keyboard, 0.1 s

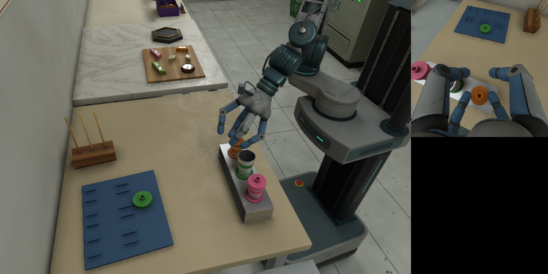R 95 601 673, -52 77 -36, 5 45 89, 61, tips 0 -40 157, 40 0 157, 0 40 158, -41 0 158. Base. Camera 735, 1 67 74, 100 -2 0

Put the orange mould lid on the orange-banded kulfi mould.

> a1 f2 i1 l1 x3
